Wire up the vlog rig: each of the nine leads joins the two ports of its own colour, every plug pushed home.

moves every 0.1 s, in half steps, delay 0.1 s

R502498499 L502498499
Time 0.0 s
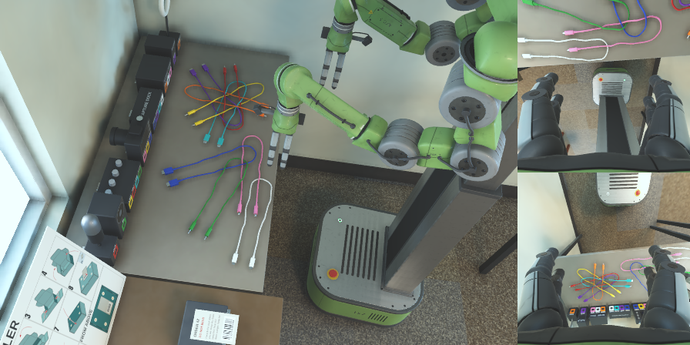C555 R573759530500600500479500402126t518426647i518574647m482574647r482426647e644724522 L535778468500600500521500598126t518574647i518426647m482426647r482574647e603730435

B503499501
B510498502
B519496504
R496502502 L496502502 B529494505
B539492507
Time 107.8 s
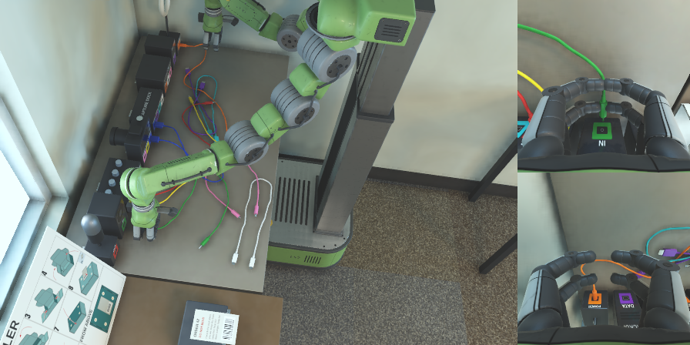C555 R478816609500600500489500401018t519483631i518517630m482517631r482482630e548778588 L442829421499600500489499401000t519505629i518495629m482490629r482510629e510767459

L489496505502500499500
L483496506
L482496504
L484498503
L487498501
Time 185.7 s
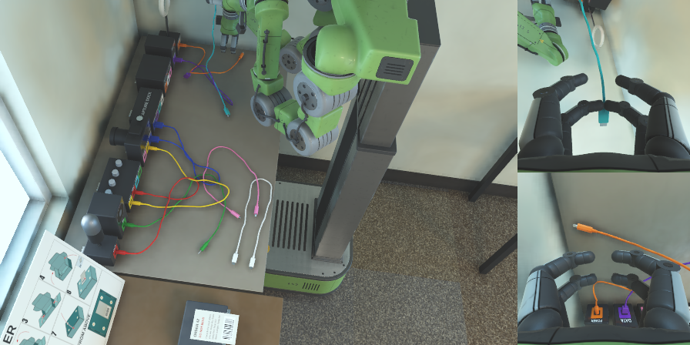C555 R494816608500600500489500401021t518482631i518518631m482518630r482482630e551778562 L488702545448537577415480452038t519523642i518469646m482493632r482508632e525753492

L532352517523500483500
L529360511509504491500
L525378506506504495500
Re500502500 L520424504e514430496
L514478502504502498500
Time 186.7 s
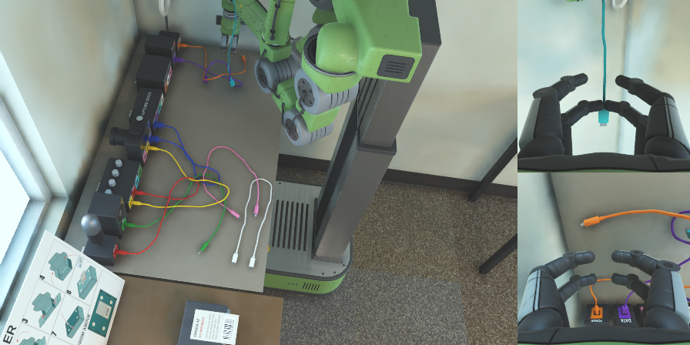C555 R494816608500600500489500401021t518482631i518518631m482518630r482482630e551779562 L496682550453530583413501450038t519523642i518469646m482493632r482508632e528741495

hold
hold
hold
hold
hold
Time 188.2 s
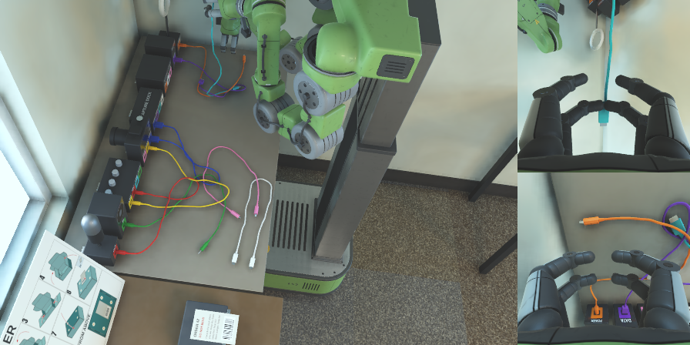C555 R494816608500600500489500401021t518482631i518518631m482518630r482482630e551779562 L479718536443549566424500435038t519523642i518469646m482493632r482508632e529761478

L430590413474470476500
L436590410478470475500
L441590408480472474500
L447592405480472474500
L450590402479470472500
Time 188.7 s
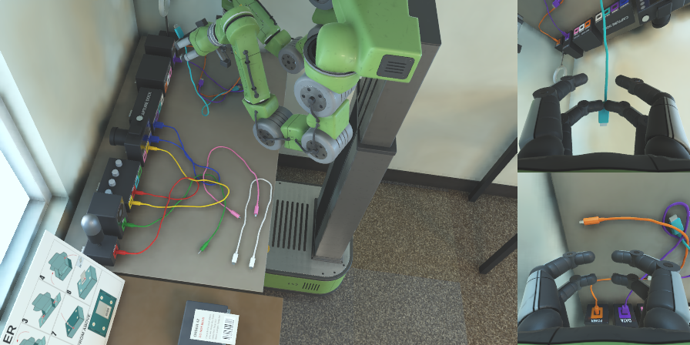C555 R494816608500600500489500401021t518482631i518518631m482518630r482482630e551779562 L462742513443572540442499418038t519523642i518469646m482493632r482508632e530764467

L455590400481470471500
L460590400483472472500
L466592399484472470500
L471594401485472467500
L479602409486474464500
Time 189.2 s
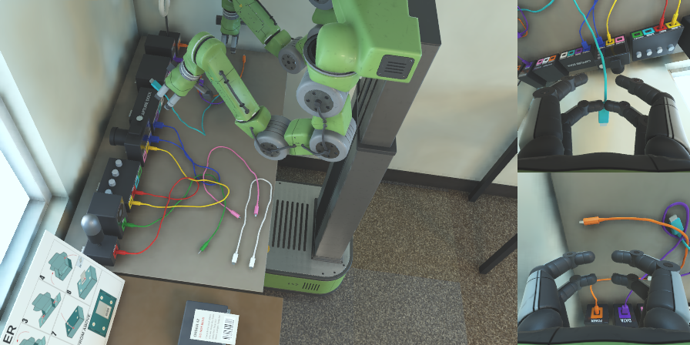C555 R494816608500600500489500401021t518482631i518518631m482518630r482482630e551779562 L451766487458590515464499407038t519523642i518469646m482493632r482508632e529764460

L486612419486478464500
L492618429487480462500
L495622434489482461500
L498626437492484467500
L500628441495486474500
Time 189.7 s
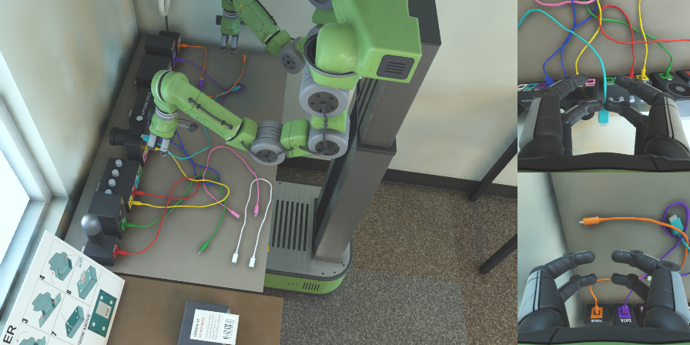C555 R494816608500600500489500401021t518482631i518518631m482518630r482482630e551779562 L448797468490599500481498402038t519523642i518469646m482493632r482508632e524767457

L501628453496488486500
L502624466498490495500
L503596483498494501500
L502562495
L500528500
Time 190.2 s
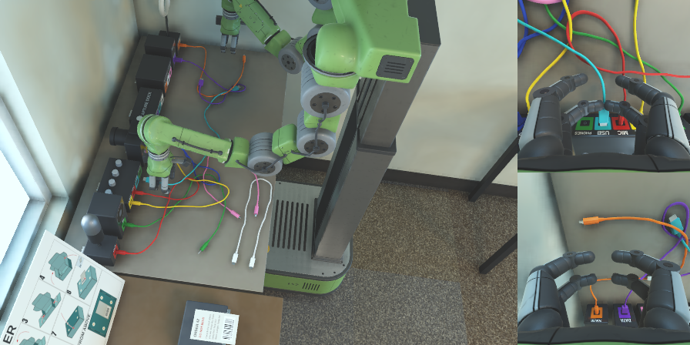C555 R494816608500600500489500401021t518482631i518518631m482518630r482482630e551779562 L449826458500600497489497401038t519523642i518469646m482493632r482508632e525776455

hold
hold
hold
hold
hold
L494496501493500494500
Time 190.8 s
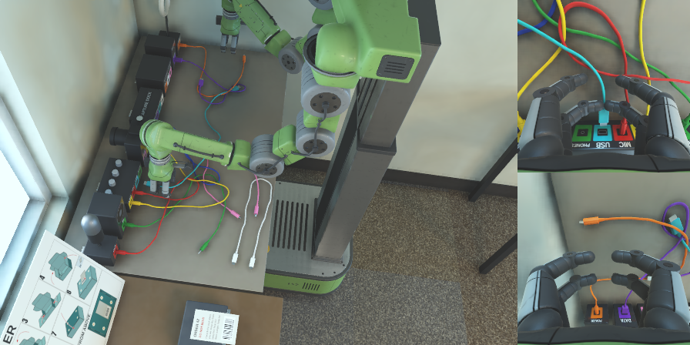C555 R494816608500600500489500401021t518482631i518518631m482518630r482482630e551779562 L448829458499600497489497401038t519523642i518469646m482493632r482508632e525777455

L488492503488500488500
L483490506487500486500
L484492503489500490500
L486496502493500494500
L489498500
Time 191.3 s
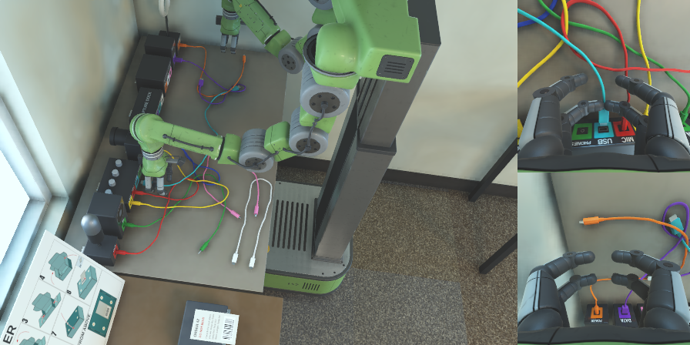C555 R494816608500600500489500401021t518482631i518518631m482518630r482482630e551779562 L445827459508599488488489401038t519523642i518469646m482493632r482508632e516772458

L489498500
L487496499
L487498499
L487498501t500505503
L485494500
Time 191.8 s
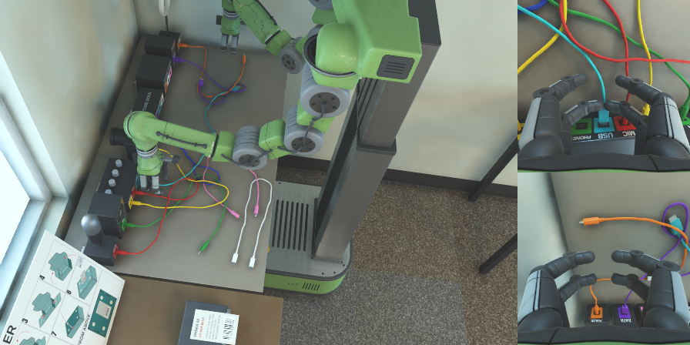C555 R494816608500600500489500401021t518482631i518518631m482518630r482482630e551779562 L443827459509599488488489401038t519523642i518469646m482493632r482508632e513771458

L483492501
L480494500t500502501
L478494501t500502501
Lt500503502
hold
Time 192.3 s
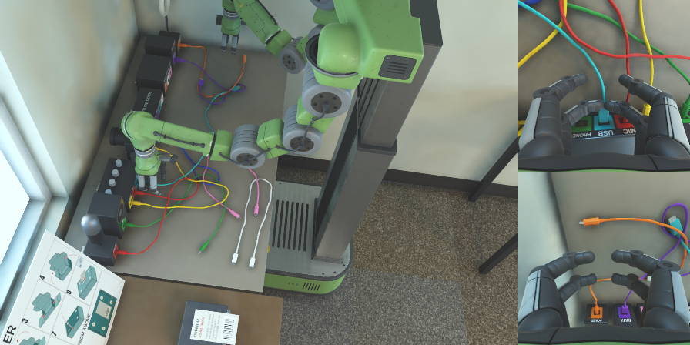C555 R494816608500600500489500401021t518482631i518518631m482518630r482482630e551779562 L440827459509599488488489401044t519529646i518469646m482493633r482509633e511770458

hold
hold
L496496500t500500494i500497487m500471500r500529500
L502498499t500503487m500463498r500535498
L504496498m500460497r500538498
Lm500486499r500513499
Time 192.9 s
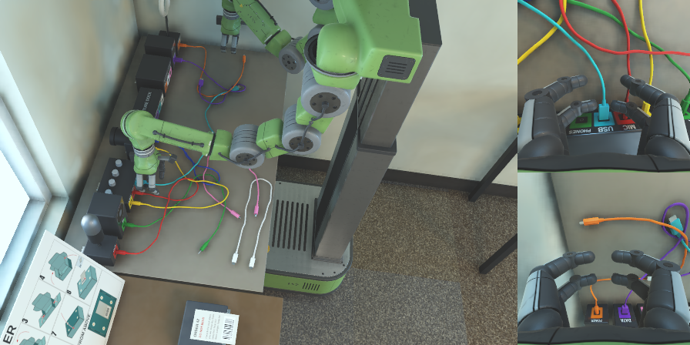C555 R494816608500600500489500401021t518482631i518518631m482518630r482482630e550779562 L440827460508599488488489401048t519532638i518468635m482467633r482532632e512771458

L504492498m500503501r500502501
L504490498m500509502r500495502
L504484498t499500499m500507502r500494502
L502480499r500495501
L502480499
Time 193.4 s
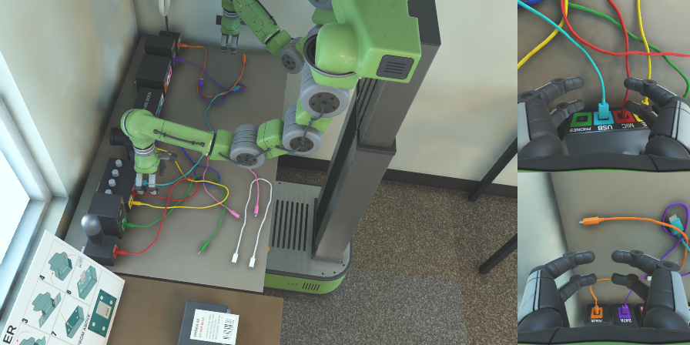C555 R494816608500600500489500401021t518482631i518518631m482518630r482482630e551779562 L441824459508599488488489401052t518534634i518466634m482465633r482537633e512770458

L502478499r500498500
L506472499505500502500
L510460498509498505500
L518446496513498510500
L520436495516500511500
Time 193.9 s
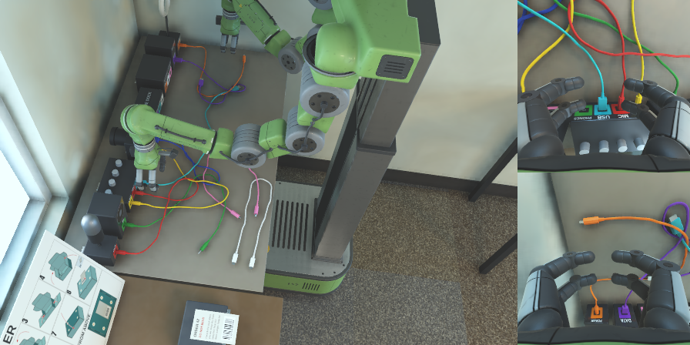C555 R494816608500600500489500401021t518482631i518518631m482518630r482482630e551779562 L442817459506599492489492401052t518534633i518466634m482466634r482535633e515769457

L516446497513500510500
L510462498509500505500
L506482499
hold
L502500499500500500500
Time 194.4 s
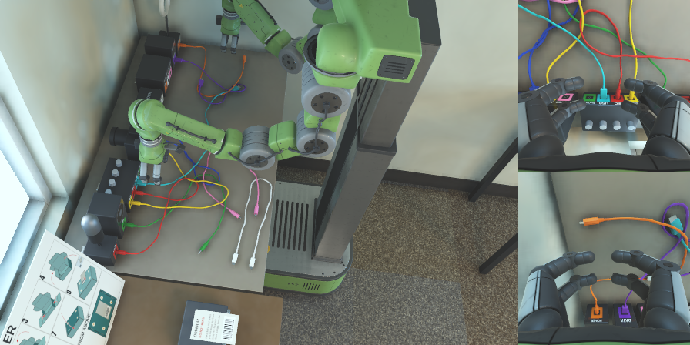C555 R494816608500600500489500401021t518482631i518518631m482518630r482482630e551779562 L445807459500600500489500401052t518534633i518466634m482466634r482534633e518768455

hold
hold
L509498516500508500500t500497497i500503497m500503497r500497497
L518500536500516500500t500492497i500508497m500508497r500491497
L533500569500532500500t500489498i500511498m500512498r500488498e528496518
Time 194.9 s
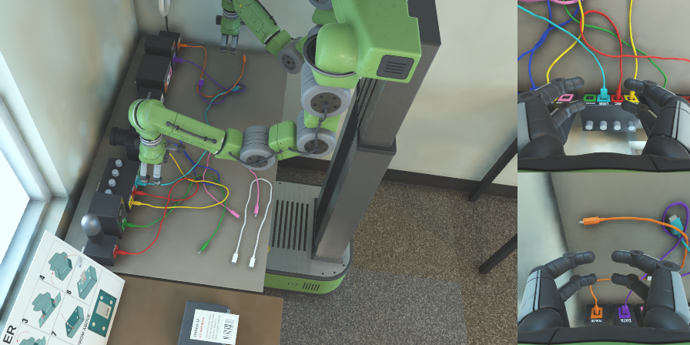C555 R494816608500600500489500401021t518482631i518518631m482518630r482482630e551779562 L445807461500600500486500401048t518532632i518468632m482468632r482533632e519768456

L546500593500544500500i500510499m500510499r500489499
L553498610500552500500t500493500i500505500m500505500r500495500
L555500613500554500500t500495500i500505500m500505500r500495500
L554500616502554499500t500498500i500504500m500504500r500496500
L552500617502554499500
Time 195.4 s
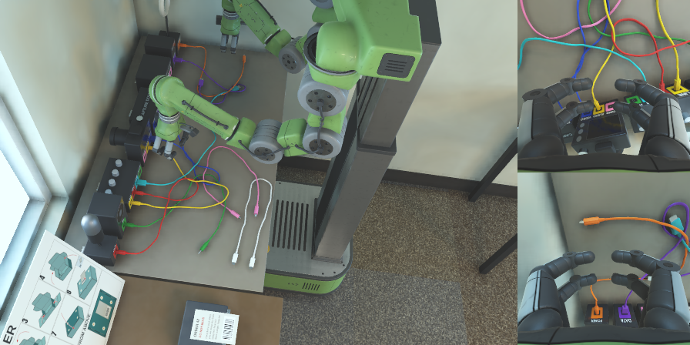C555 R494816608500600500489500401021t518482631i518518631m482518630r482482630e551778561 L456807483499600499452499412026t518521631i518478631m482478631r482522631e526768462

L552510617502554499500t500503500i500501500m500501500r500499500
L550522618502554499500t500497498i500507497m500507497r500494497
L550542618502554499500t500499500i500501500m500501500r500499500
L550558616502554499500t500497499i500505498m500505498r500496499
L545566605502546499500t500499500i500497501m500497501r500502501
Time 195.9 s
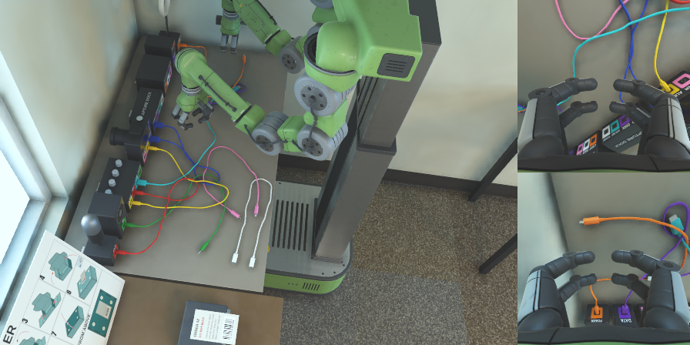C555 R494816608500600500489500401021t518482631i518518631m482518630r482482630e551778561 L470813517500600499414499449019t518519630i518484630m482484630r482516629e529770472

L538564590503534501500t500499500r500502501
L525552557503518501500
L514534527i500499501
L504516505
hold
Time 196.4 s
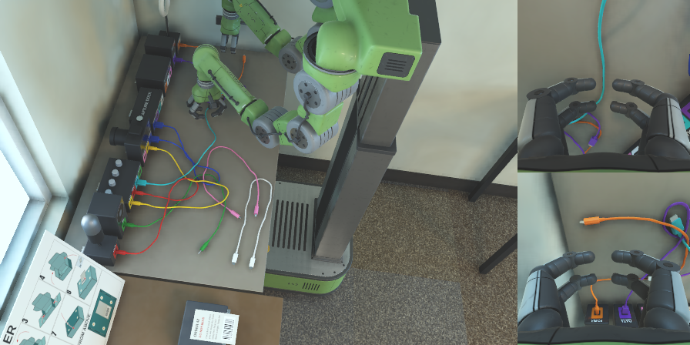C555 R494816608500600500489500401021t518482631i518518631m482518630r482482630e551778561 L477826533500600499405499468020t518518630i518482630m482482630r482518630e530772477

hold
hold
L499504498502502499500
L499508498
L499518498500504500500
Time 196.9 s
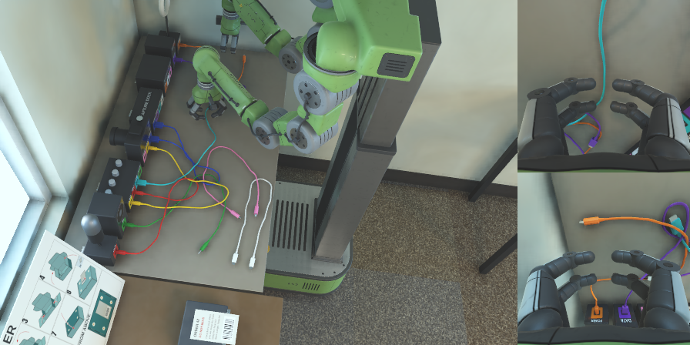C555 R494816608500600500489500401021t518482631i518518631m482518630r482482630e551778561 L477827533500600500405500469020t518518630i518482631m482482630r482518630e530773477

L499526498
L501530497
L501528497
L501522497
L502512499
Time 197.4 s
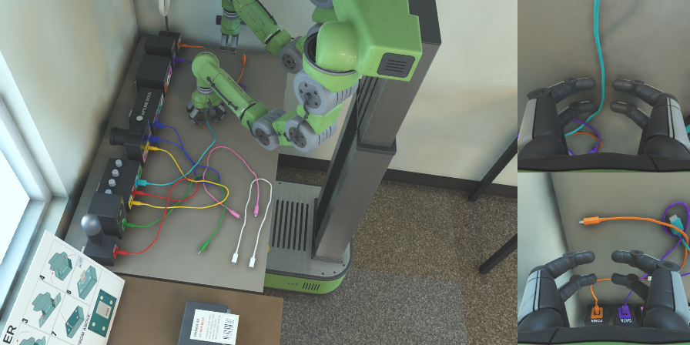C555 R494816608500600500489500401021t518482631i518518631m482518630r482482630e551778561 L477833533500600500405500470020t518518630i518482631m482482630r482518630e530774477

L502506499
L501502497
hold
hold
L501504497t500495500i500505500m500504500r500495500
L501506497
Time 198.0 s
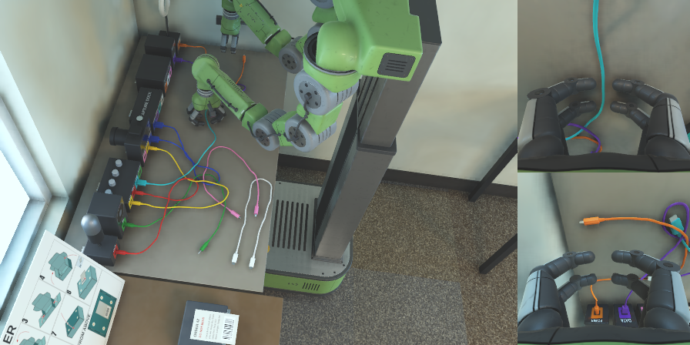C555 R494816608500600500489500401021t518482631i518518631m482518630r482482630e551778561 L477835533500600500405500470018t518517630i518483630m482482630r482517630e530774477

Lm500504500
L503506497t500497501i500504501m500504501r500496501
Li500504501m500504501r500496501
Lt500497501i500504501m500504501r500496501
Lt500497500i500504500m500505500r500495500
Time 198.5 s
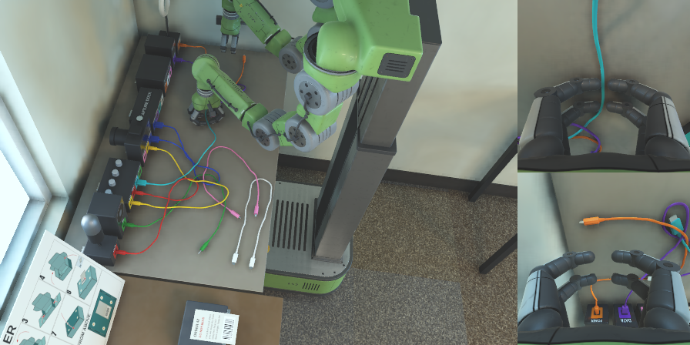C555 R494816608500600500489500401021t518482631i518518631m482518630r482482630e551778561 L476835533499600500405500470006t518512630i518489630m482488630r482511630e530774477

Lt500497500i500505500m500505500r500495500
Lt500497500m500505500r500495500
Lt500497501i500504501m500504501r500496501
Lt500496500i500504500m500505500r500495500
Lt500496500i500505500m500501500r500494500
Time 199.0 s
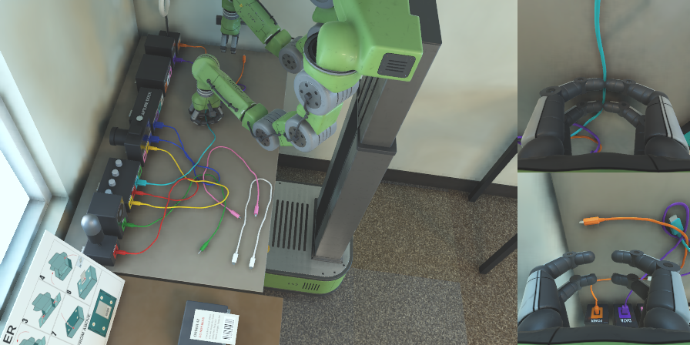C555 R494816608500600500489500401021t518482631i518518631m482518630r482482630e551778561 L476835534499600500405499470000t518508631i518493631m482492631r482507631e530774477

Lt500499499i500502499m500502499r500498499
L504508494t500491493i500514490m500515490r500485490
L506500489t500483486i500526479m500527479r500475478
L510486478t501477481i500532470m500533470r500468469
L515466465
L520452452500502500500t500478481r500468470
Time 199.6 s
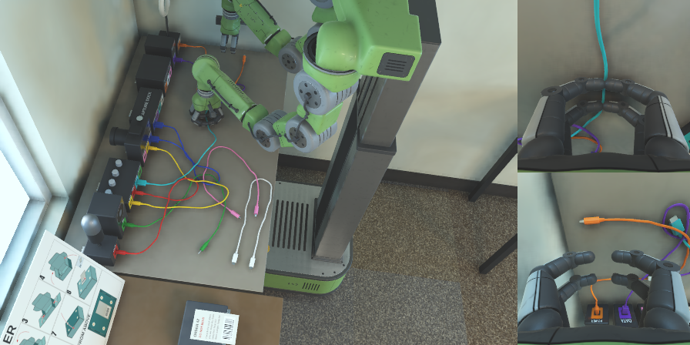C555 R494816608500600500489500401021t518482631i518518631m482518630r482482630e551778561 L477833531500600500405500470000t518506630i518494631m482493631r482506631e532775474

L523452439500508500500
L526458431500512500500
L526464427500516500500
L525468423497522499500
L524470421497524499500
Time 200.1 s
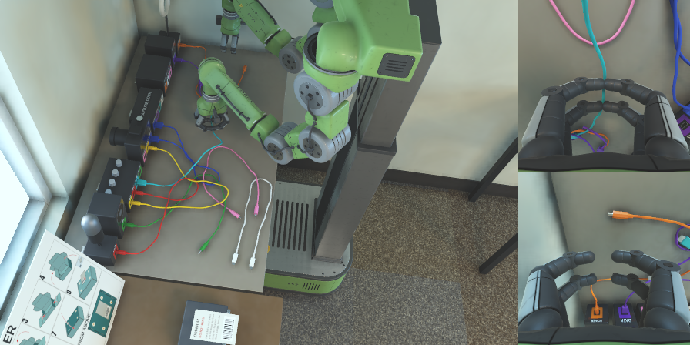C555 R494816608500600500489500401021t518482631i518518631m482518630r482482630e551778562 L483822515499600501402499479000t518506631i518494631m482492630r482506631e541775463

L524470421497524499500
L527472422499524498500
L525472423500524500500
L525472423498522501500
L525472423497522499500
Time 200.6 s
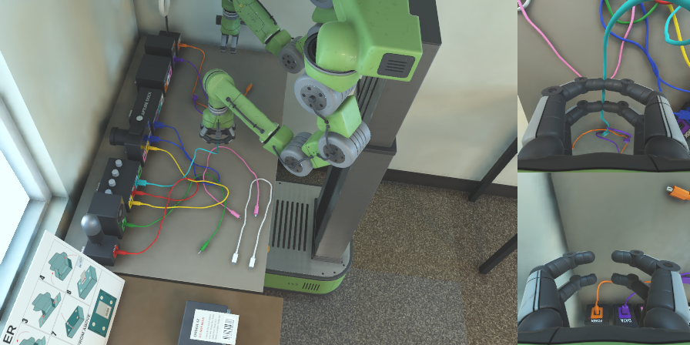C555 R494816608500600500489500401021t518482631i518518631m482518630r482482630e551778562 L489815495499600501400499500000t518506631i518494631m482492630r482506631e553771453

L525472428497522499500
L523474433500522500500
L518480448498516501500
L513488466497510499500
L506494484
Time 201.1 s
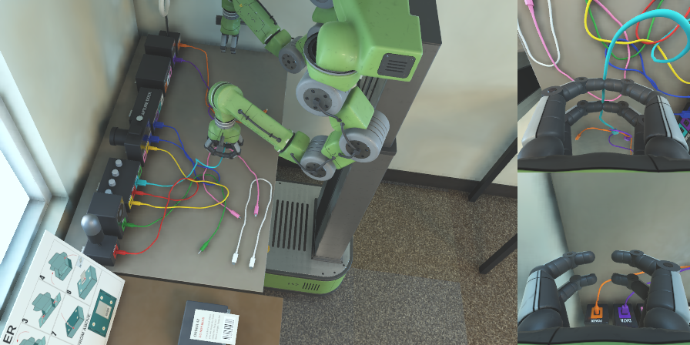C555 R494816608500600500489500401021t518482631i518518631m482518630r482482630e551778562 L494809479499600500401499517000t518506631i518494631m482492630r482506631e563766449

L502498495500502500500
hold
hold
hold
hold
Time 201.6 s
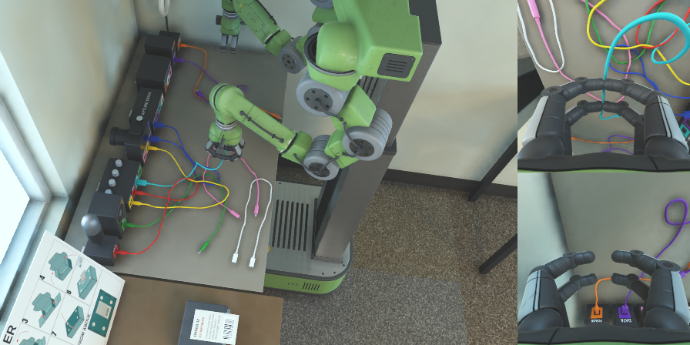C555 R494816608500600500489500401021t518482631i518518631m482518630r482482630e551778562 L495808478500600500402499519000t518506631i518494631m482492630r482506631e563766448

Re500502500 L502514499500494500500e504496498
L503530503500488500500
L507556506500478500500
L508574507500470500500
L510586509500466500500
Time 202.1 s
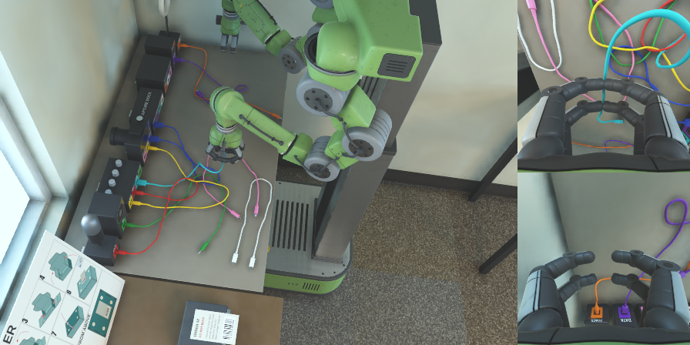C555 R494816608500600500489500401021t518482631i518518631m482518630r482482630e551779562 L495814479500600500401500511000t518506631i518494631m482492630r482506631e564768448

L509584509501466502500
L508566507501472502500
L506544504501482502500
L505520502
hold
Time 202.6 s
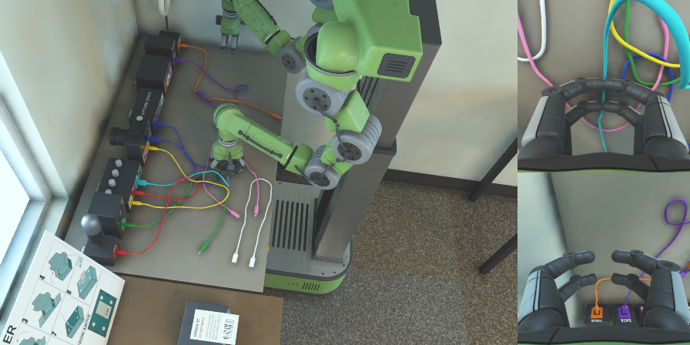C555 R494816608500600500489500401021t518482631i518518631m482518630r482482630e551779562 L497834481500600500401500485000t518506631i518494631m482492630r482506631e566775446

L502498499500498500500
hold
hold
hold
L501498497t500482484i500528475m500529475r500472475
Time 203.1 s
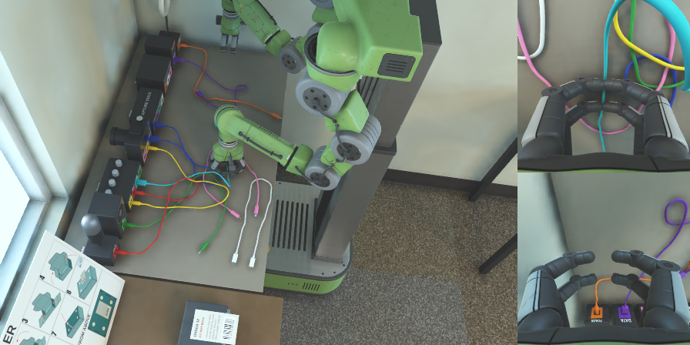C555 R494816608500600500489500401021t518482631i518518631m482518630r482482630e551779562 L497834481500600500401500484000t518506631i518494631m482492630r482506631e566775446

L502496499t500497494i500511489m500512489r500489489
L502492499t500515499i500487499m500489499r500513499
L502490499t500521501i500478500m500480500r500522500
L501490497t500522503i500474501m500477501r500524501
L500490500t500511502i500485501m500485501r500515501
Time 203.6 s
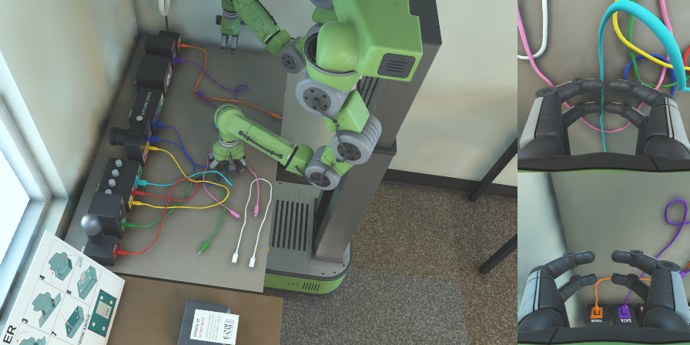C555 R494816608500600500489500401021t518482631i518518631m482518630r482482630e551779562 L497832481500600500401500484025t518523631i518481630m482481630r482519630e566775446

L500482500m500495500r500505500
L502474499t500499500i500500501
L502474499t500498499
L502480499
L502490499
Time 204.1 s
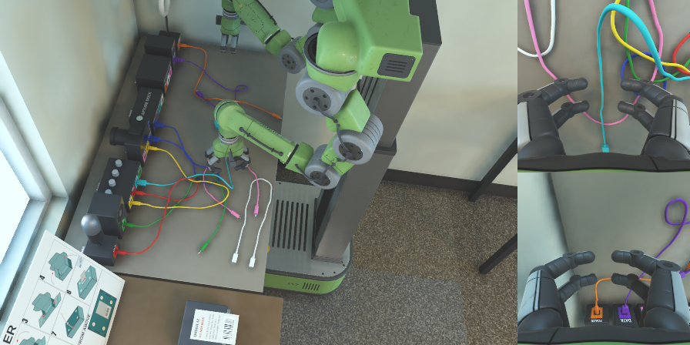C555 R494816608500600500489500401021t518482631i518518631m482518630r482482630e551779562 L497827481500600500401499484040t518528631i518472631m482472630r482528630e565774446

hold
hold
R491498489500506500500t500502500i500499500m500498500r500502500 L502492499
R478498475500514500500t500503499i500496499m500497499r500503499 L501482497
R460498450500526500500t500502500i500499500m500499500r500502500 L495466494502498499500
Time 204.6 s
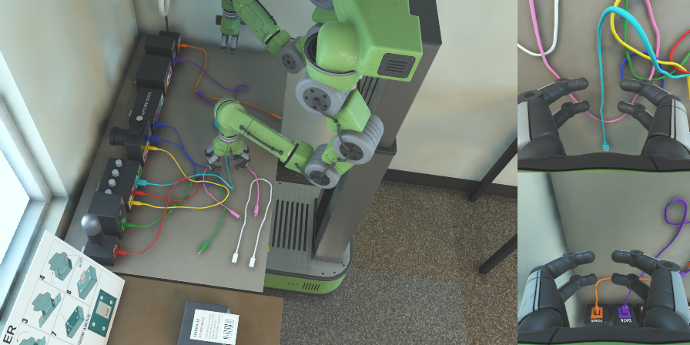C555 R493816607500600500487500401019t518483631i518518630m482517630r482482630e550779561 L497825481500600500401499484040t518528631i518472631m482472630r482528630e565773447

R445498426500536500500t500503499i500496499m500497499r500503499 L484456488502492499500
R436500406500542500500t500500501i500501501m500500501r500500501 L458458470500482500500
R435498398498546501500 L432468451500470500500
R441498393498548501500 L411480437500460500500
R448500389499548503500t500499500i500501500 L401490430500456500500
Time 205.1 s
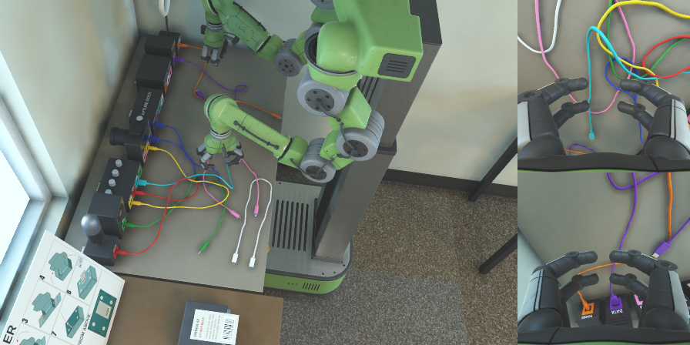C555 R478816586501600501454501411016t518484631i518516631m482516630r482484630e544780558 L487816474500600501405500468040t518528631i518472631m482472630r482528630e556771452

R468504385499546503500 L398496428498454501500
R489510387498544501500 L399498427498454501500
R511522403498536501500 L417498421498454501500
R521530425498526501500 L440498411499454503500
R519526454 L480500397499454503500
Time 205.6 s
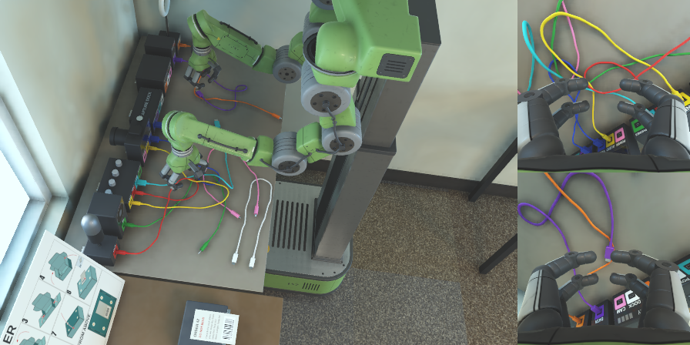C555 R473820559500600501425501434017t518483631i518517631m482516631r482484631e546783552 L462816454501600501425501434040t518528631i518472631m482472630r482528630e536771453

R511518480498506501500 L510498386498454501500
L533498382498454501500
R502502499498500501500 L544500382498454501500
L552502385498454501500
L552500387498454501500
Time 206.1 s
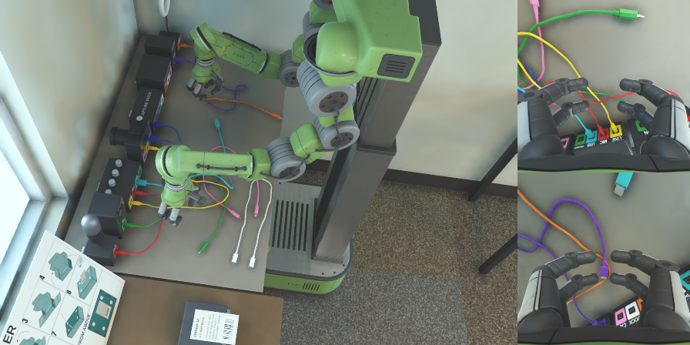C555 R475823555500600501422500437017t518483631i518517631m482516631r482484631e548784552 L465816428500600501454501411040t518528631i518472631m482472630r482528630e537771449

L556500394497458499500
L559500406497464499500
L549500432497474499500
L534498459497484499500
L519498483
